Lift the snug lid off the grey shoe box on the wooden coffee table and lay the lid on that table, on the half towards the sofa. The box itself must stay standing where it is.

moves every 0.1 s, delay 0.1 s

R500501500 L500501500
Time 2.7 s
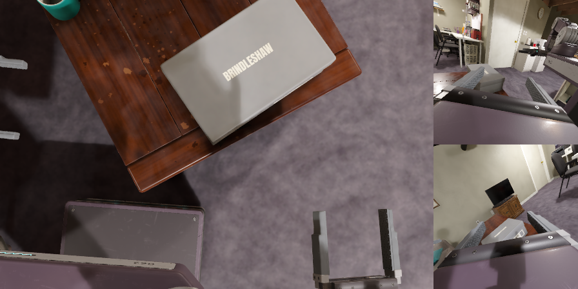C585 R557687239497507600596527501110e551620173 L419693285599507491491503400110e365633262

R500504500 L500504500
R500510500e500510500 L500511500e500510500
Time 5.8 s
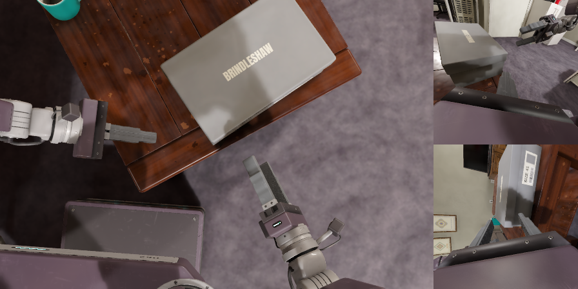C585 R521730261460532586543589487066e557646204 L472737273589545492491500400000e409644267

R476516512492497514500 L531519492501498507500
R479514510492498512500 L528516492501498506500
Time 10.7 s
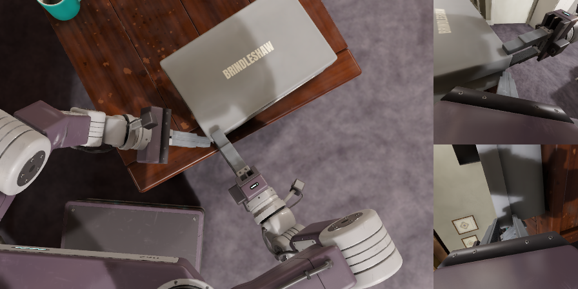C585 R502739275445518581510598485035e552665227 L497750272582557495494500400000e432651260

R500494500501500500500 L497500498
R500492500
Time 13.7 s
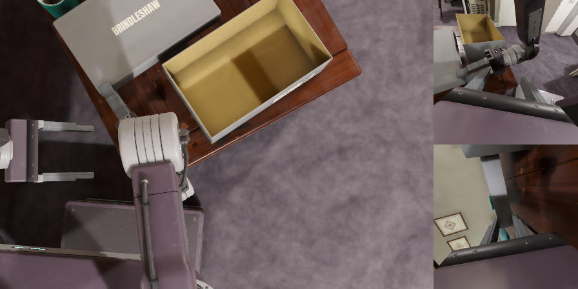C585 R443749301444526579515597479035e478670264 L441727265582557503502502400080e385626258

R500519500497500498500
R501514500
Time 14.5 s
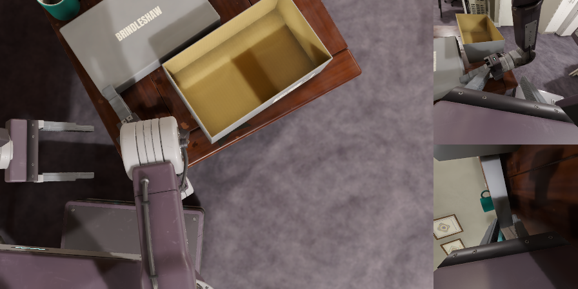C585 R442757302445529578517596476035e477676263 L441727265582557503502502400080e385626258

R500504501496500498511
R499505501494500497500
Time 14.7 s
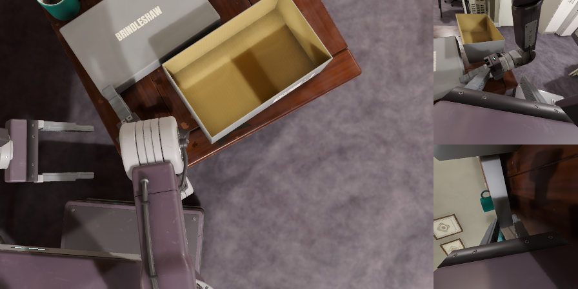C585 R443757302445530578517595476035e477676263 L441727265582557503502502400080e385626258

R500504500495500497500
R502502497
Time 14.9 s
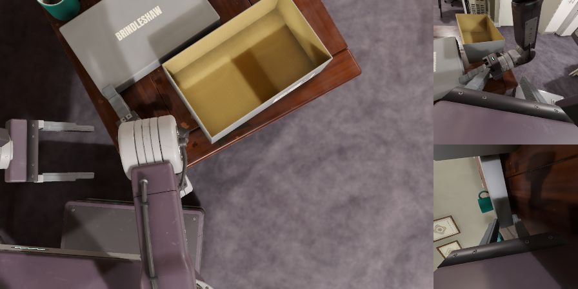C585 R442758302446534577519594472046e477674263 L441727265582557503502502400080e385626258

R504500495
R505498493
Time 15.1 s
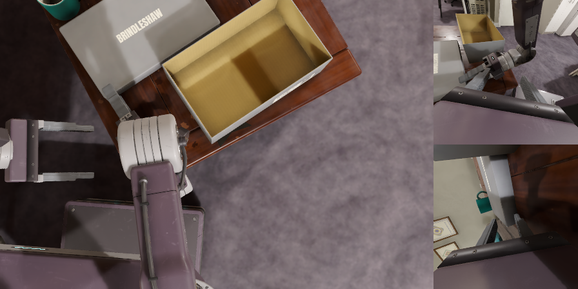C585 R443758301446535576520594471046e477673263 L441727265582557503502502400080e385626258

R506496492498500498500
R506492491496500497515
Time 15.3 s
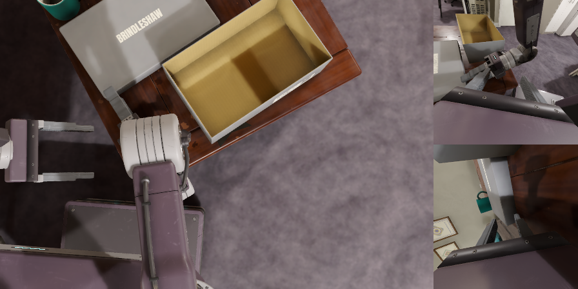C585 R444758299446536576521593470046e478672263 L441727265582557503502502400080e385626258

R508483488494500496500
R510473485493500495530
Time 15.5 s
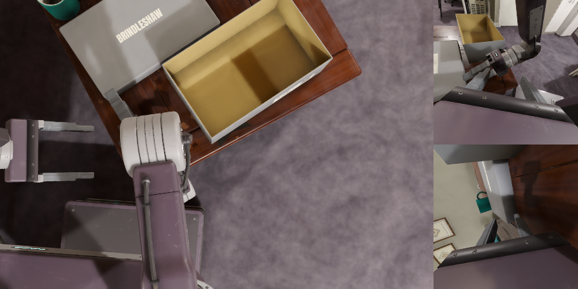C585 R446754297448542574524591466061e479665264 L441727265582557503502502400080e385626258

R511462485492500494500
R510455486492500495514
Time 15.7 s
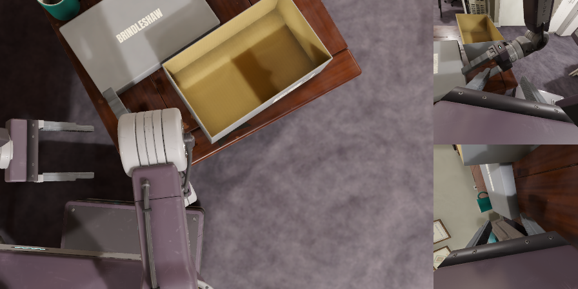C585 R448748294449547573527589462076e480660264 L441727265582557503502502400080e385626258

R508458488494500496500
R505467491496500497500
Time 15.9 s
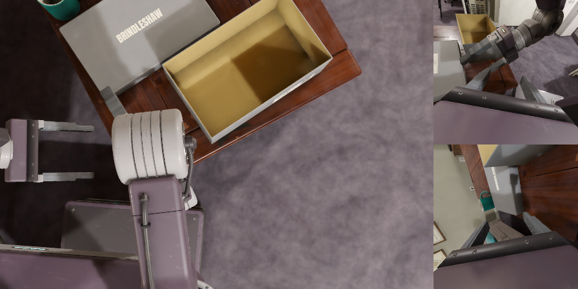C585 R450739291451552570530585457090e481645261 L441727265582557502502502400080e385626258

R502482496
R500494499499500500500
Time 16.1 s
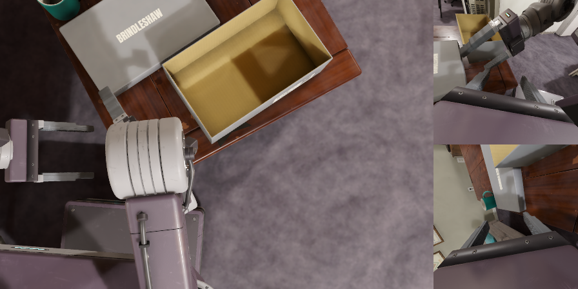C585 R451732290453555569532583455090e482634257 L441727265582557503502502400080e385626258

hold
hold
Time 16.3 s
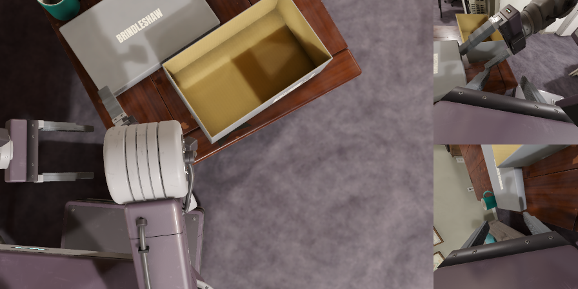C585 R451732290453556568532583454090e482632255 L441727265582557503502502400080e385626258

hold
hold
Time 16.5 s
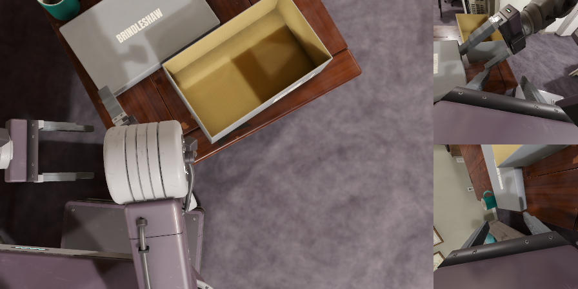C585 R451732290452556568531583454090e482632255 L441727265582557503502502400080e385626258

hold
hold
